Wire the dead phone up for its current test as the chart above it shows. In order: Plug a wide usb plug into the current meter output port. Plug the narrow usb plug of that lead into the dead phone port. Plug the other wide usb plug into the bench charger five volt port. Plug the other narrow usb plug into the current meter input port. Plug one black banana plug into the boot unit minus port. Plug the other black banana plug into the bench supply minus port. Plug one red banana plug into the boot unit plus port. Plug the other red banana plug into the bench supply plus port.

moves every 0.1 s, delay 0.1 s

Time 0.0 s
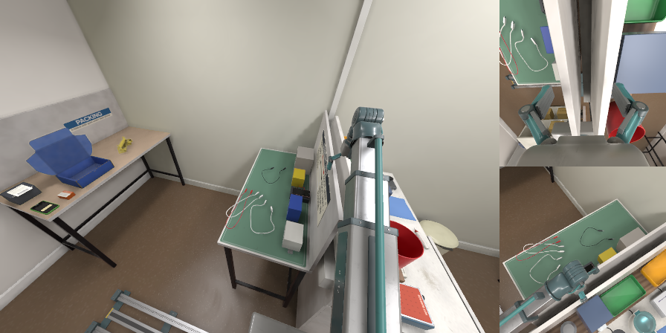C539 R597614384500600501596500471096e590568363

hold
R500494503505500498500
R503484508512500496500
R504475513518500494500
R505469515521500493500
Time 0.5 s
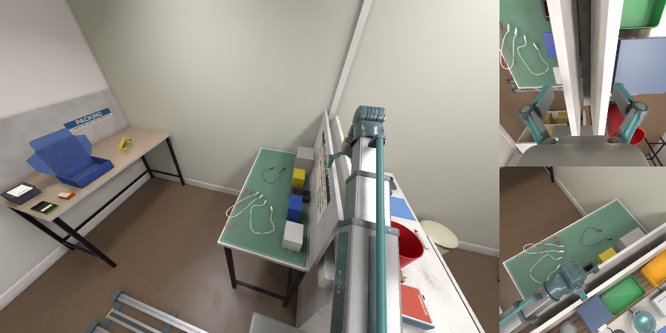C539 R598609387504599511596499471096e588564359

R505469516522500493500
R506468517522500493500
R504475513518500494500
R503485507511500496500
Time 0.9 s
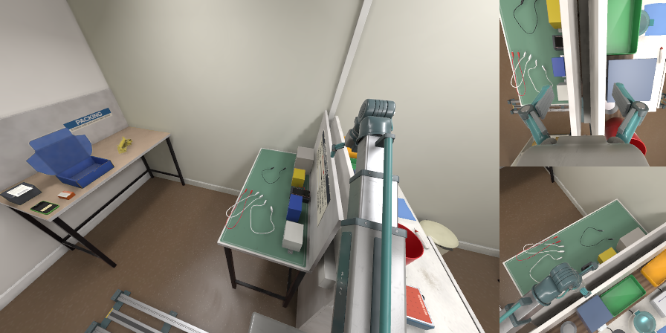C539 R600599392512593536596499471096e586559352

R501495503
hold
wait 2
B500502499
B500506498
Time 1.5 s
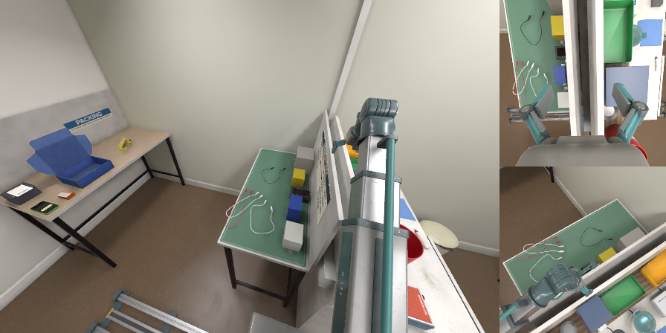C539 R600597393513591539596499471096e585559350

B500513495
B500520493
B500528490
B500534488
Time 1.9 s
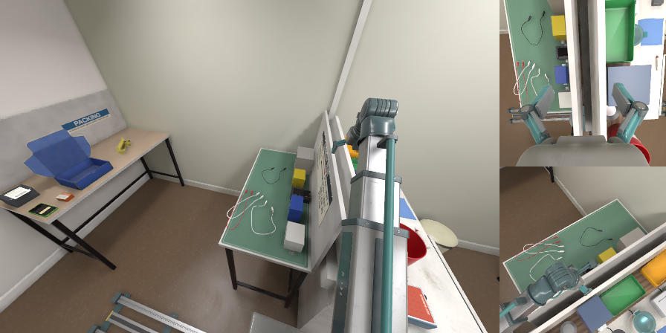C539 R600597393513591539596499471096e584559351

B499540486
B498545484
B498551482
B498557480
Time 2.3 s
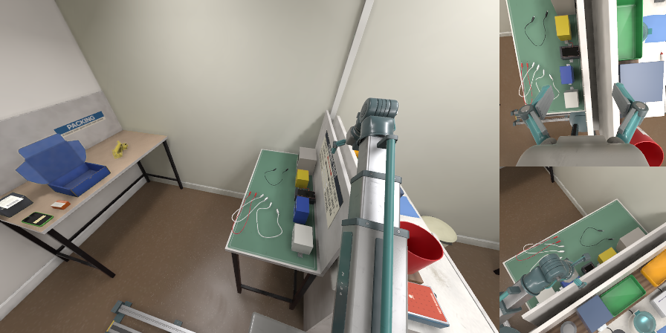C539 R600597393513591539596499471096e584559351

B496561479
B494565477
B494568476
B493572475
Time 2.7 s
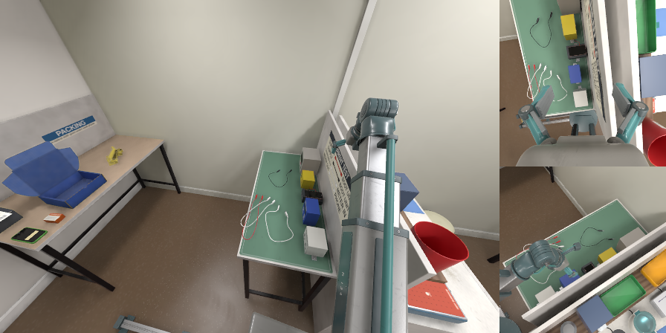C539 R600597393513591539596499471096e583559351

B490574474
B488576473
B487576473
B486576473
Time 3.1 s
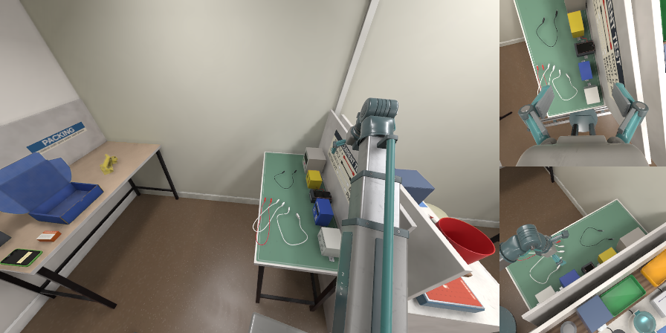C539 R600597393513591539596499471096e583559351

B485576473
B483575473
B482573474
B481570475
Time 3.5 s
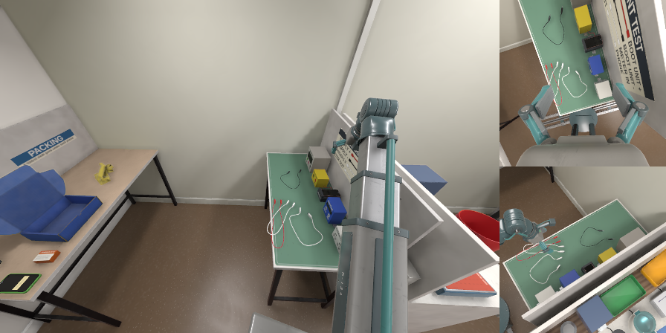C539 R600597393513591539596499471096e583559350

B481567476
B481563477
R500500500 B481559478
B481555479
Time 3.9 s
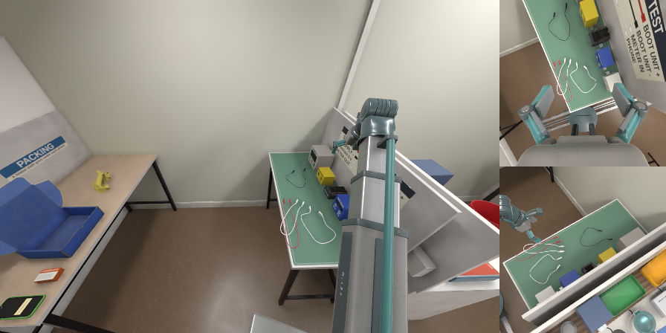C539 R600597393513591539596499471096e584559350

B482550481
B483544483
B485538486
B487532488
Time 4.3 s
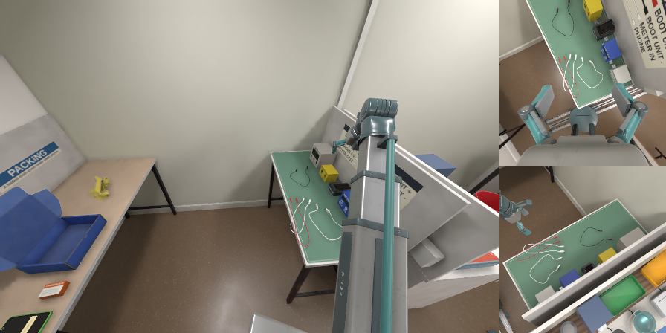C539 R600597393513591539596499471096e584559350

B489526490
B491520492
B494514494
B497508497
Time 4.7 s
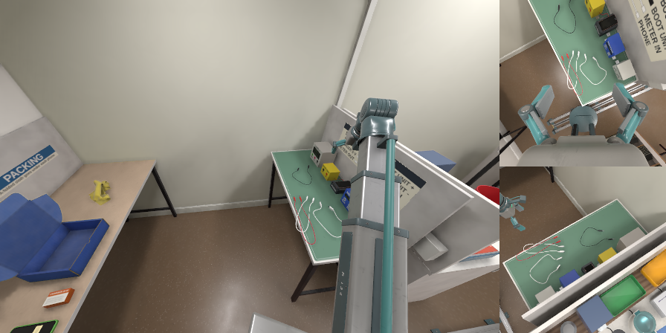C539 R600597393513591539596499471096e585559350

hold
hold
hold
hold
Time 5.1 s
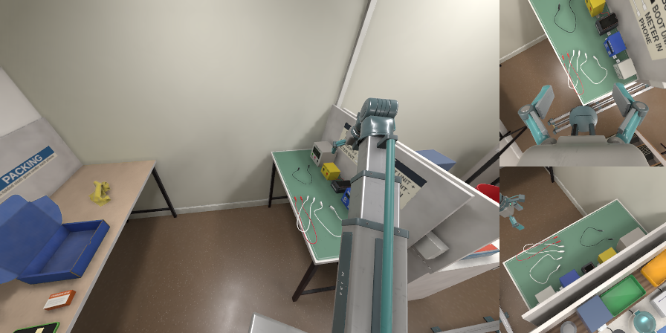C539 R600597393513591539596499471096e585559350

hold
R502521507500504500460
R504543515499509501460
R505561521499512501460
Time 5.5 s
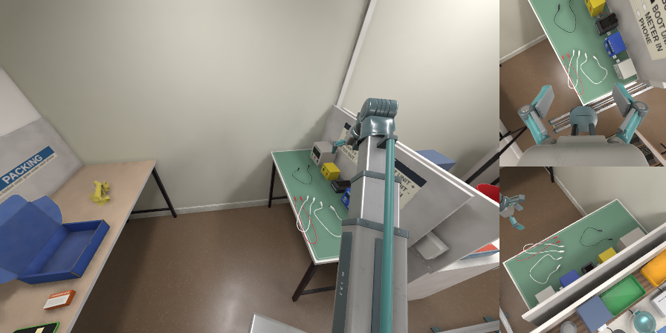C539 R600600394514591539595499469096e585564352

R505564523499513501500
R505563522500512501460
R505563522500512501460
R505563522500512500463
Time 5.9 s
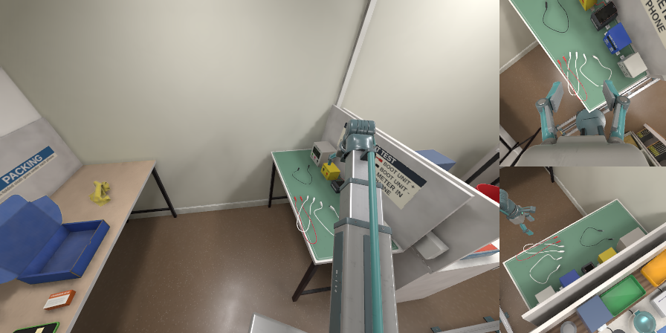C539 R602620401518592536590499456061e585577358

R505563522500512500500
R505563522500511500500
R505563522500511500500
R505563522500511499500
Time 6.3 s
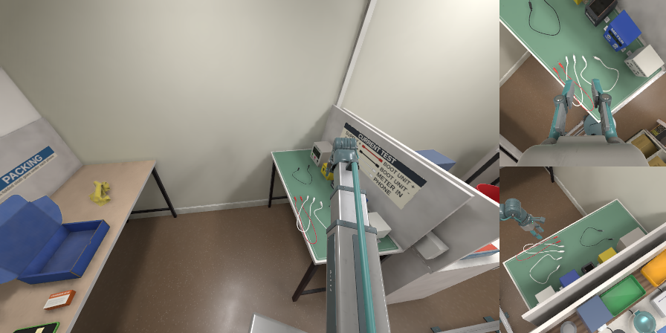C539 R604645409523592532582500443024e584600369

R505563522500511499500
R505563522501510499500
R505563522501509499500
R505560521502509499500
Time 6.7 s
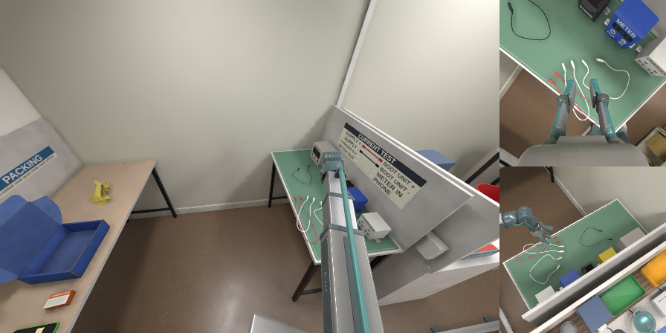C539 R605667417528591529574499433024e583619377

R504555520502508500500
R503539514502506500500
R502523508
hold
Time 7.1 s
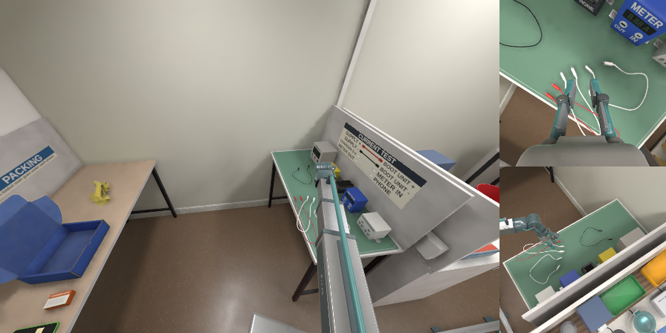C539 R607684423531591529568500427024e583632383

R500502501
hold
hold
R505504497498493501500
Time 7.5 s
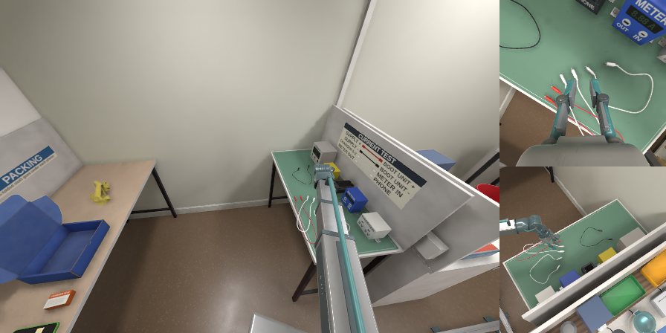C539 R607685424531591529568500426024e583633383

R511507494496486503500
R516510492495480504500
R518510492495479504500
R517510492496478504500
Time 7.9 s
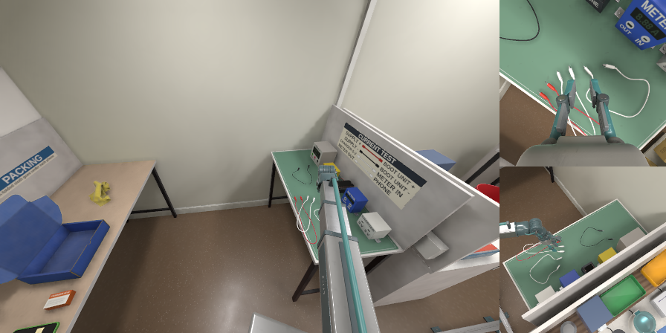C539 R610688422524593529579500438024e591634381

R517510492497478504500
R517510492498478504500
R517510492499478503500
R517510493500478503500
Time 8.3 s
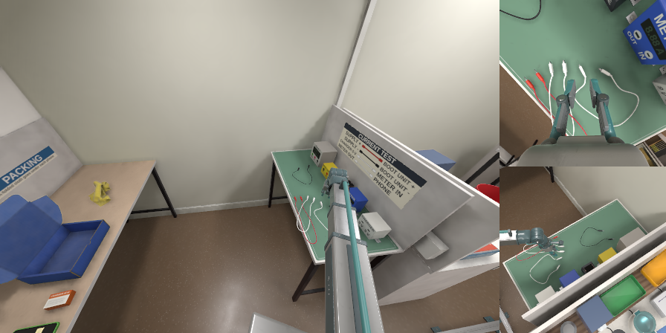C539 R616691419511595530592502461024e602636378

R517510493502478503500
R516510493503478503500
R515511493503478503500
R514512493504478502500
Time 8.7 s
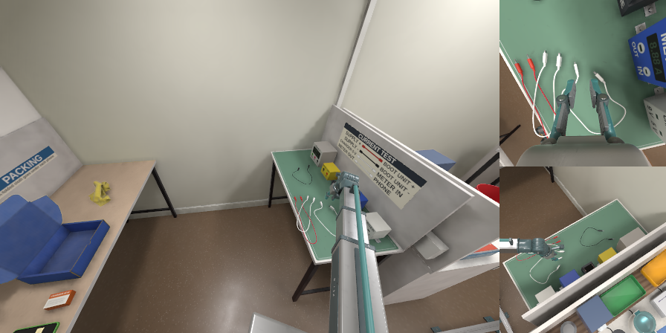C539 R622695417500594534599506486024e613640375

R514512494505478502500
R513512494506479502500
R513512494507479502500
R512514494508479501500
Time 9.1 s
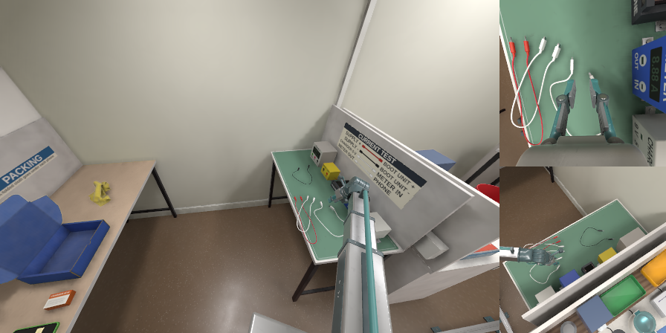C539 R627699415488592538599508512024e623645371

R512514495509479500500
R511514495510480500500
R510514496510480500500
R509514495511482500500
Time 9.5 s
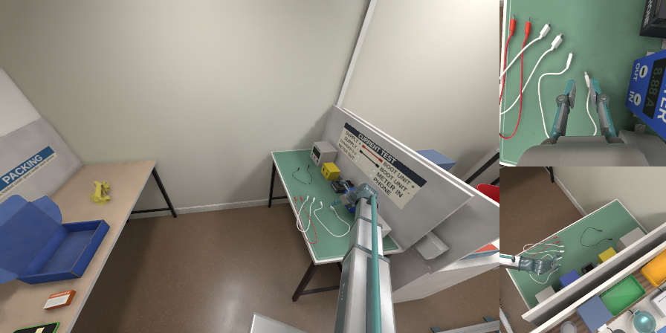C539 R631704413477587543593506537024e631651367

R508513496510484499500
R506510497508488499500
R504505499
R502502500502497500500
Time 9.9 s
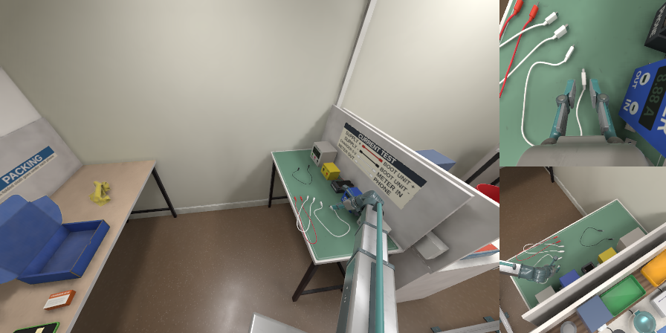C539 R633708412469582548585500553024e637657364

hold
hold
hold
hold
R497506504500501500500
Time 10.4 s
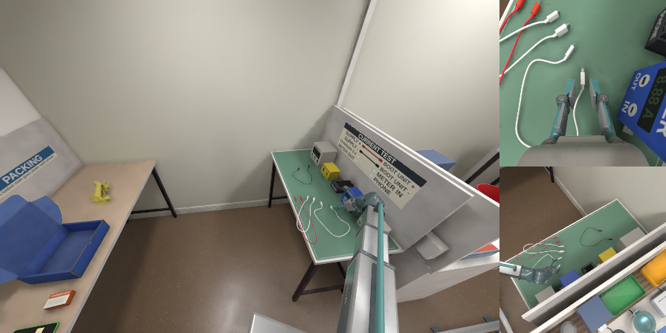C539 R634708412469582548584500554024e637657364

R495511508500503500500
R494515509
R496515506
R498514503
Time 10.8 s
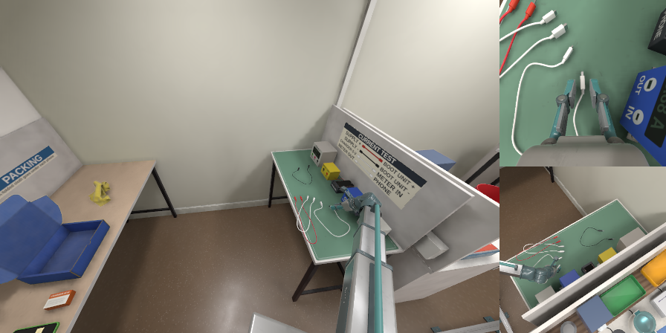C539 R632712414470582549585500552024e635661366

R499513502
hold
R500505500
hold
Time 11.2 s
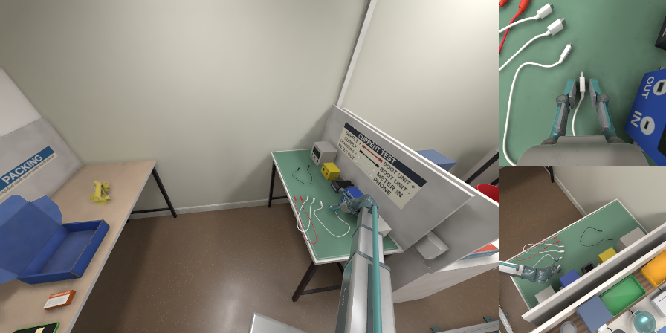C539 R632715415470582549585500552024e635663367

hold
R500501500
R499500500499500500490
R499500500499500500490
R499500500500500500490
R500500500500500500478
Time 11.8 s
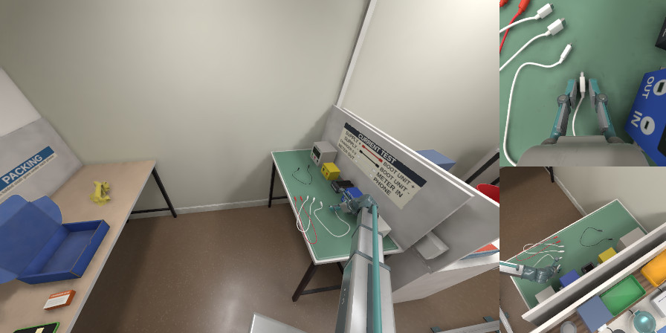C539 R632715415470582549585500552015e635663367

hold
hold
hold
hold
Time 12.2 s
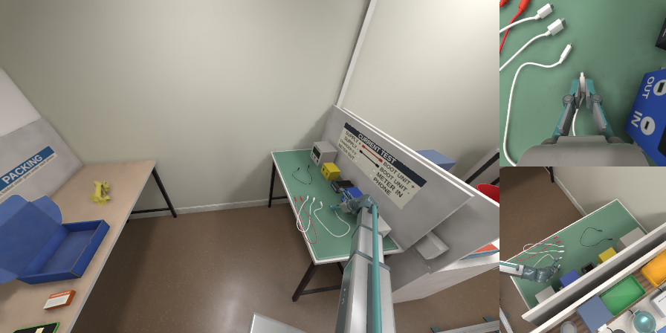C539 R632715415470582549585500552008e635663367

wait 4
R499489501500505500500
R499480501500510500500
R498477502501516500500
R498483502502520501500
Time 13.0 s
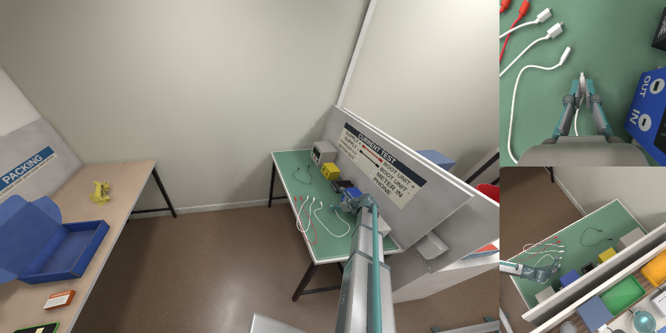C539 R631712415473582550589500546008e632659365

R498490503502523502500
R498493503503524502500
R497494503504524503500
R497494503505523503500
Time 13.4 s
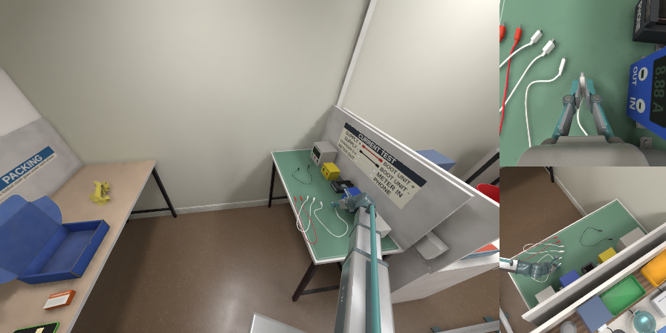C539 R631708416484581557597501525008e627657363

R498494503505522504500
R498493503506522504500
R497493503507522505500
R497493503508522506500
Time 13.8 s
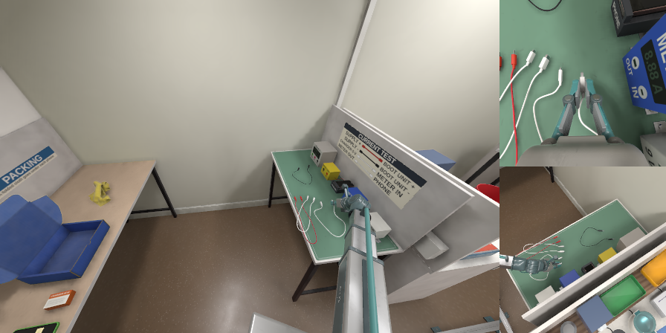C539 R630705417499576565600506495008e617657358

R498494503509521506500
R498494503510520507500
R498495503511520507500
R498495503511520508500
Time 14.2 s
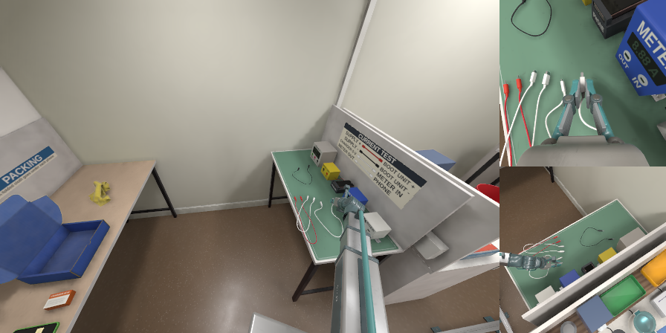C539 R629703418511569572595515471008e611659355

R499496503512519508500
R499497503512518509500
R500498502513517509500
R500499502513517510500
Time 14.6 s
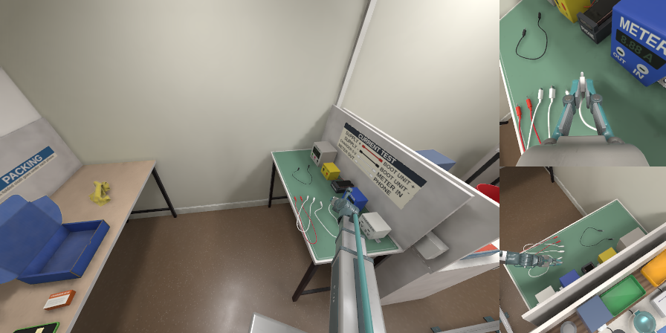C539 R629702419521560577584530454008e605662353

R501500502514516510500
R501500503514516510500
R502502503515515511500
R502503502515514511500
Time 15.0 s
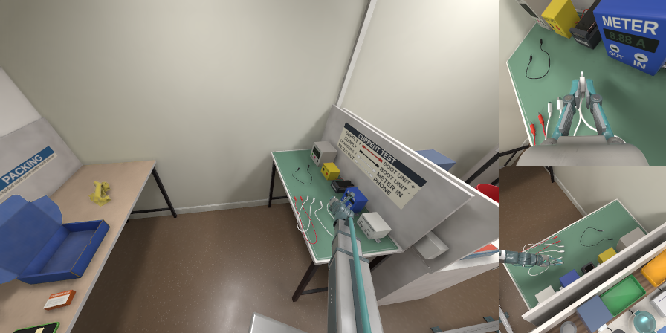C539 R629702420530550581569547445008e601667352

R503504502516513512500
R504504502516512512500
R504505502517512512500
R505505502517511512500
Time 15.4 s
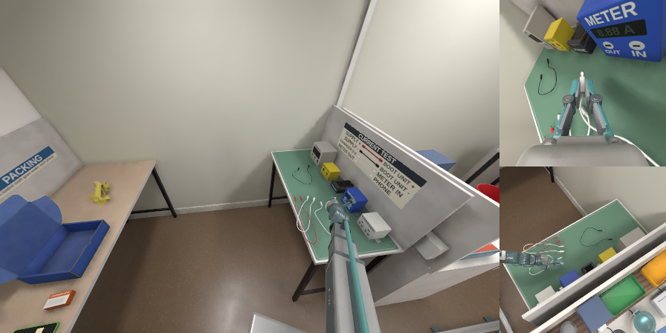C539 R630703421536539584552566446008e599673351

R504506502517510512500
R504505502518509513500
R504506502518507513500
R504506502519507513500
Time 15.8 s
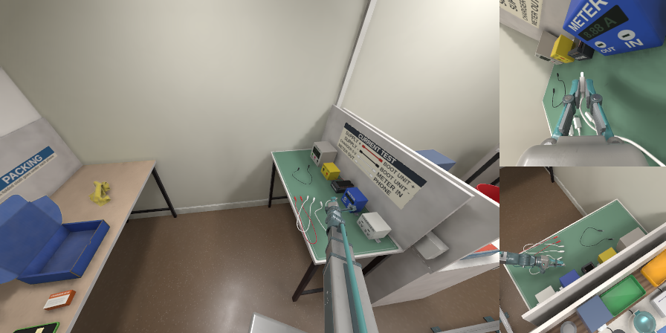C539 R632705421542528586535583456008e598681351

R504506502519506513500
R504506502519505513500
R504505502519504514500
R504506502519503514500
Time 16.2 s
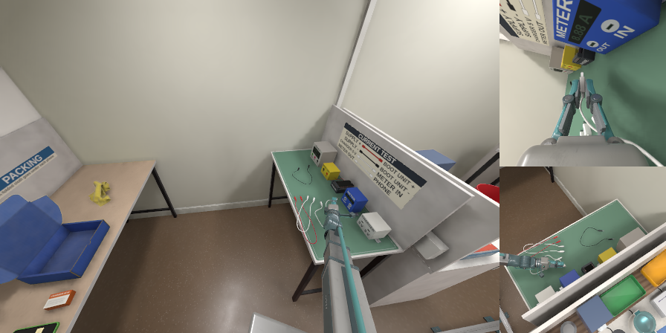C539 R633707422545516588521594472008e598687351

R504505502519502514500
R504505502519502512500
R505503501513501508500
R506502501507501504500
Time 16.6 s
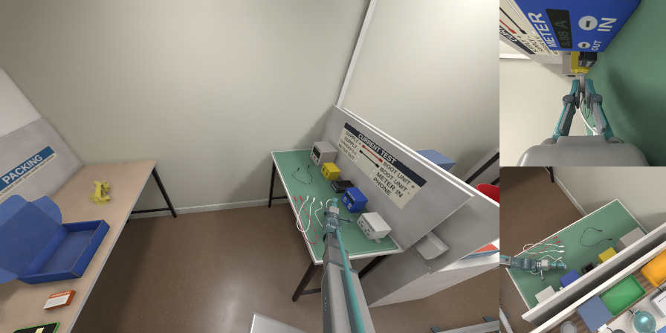C539 R634709423546502589503600497008e599696352

R506501501
R505500501
R504500501
hold
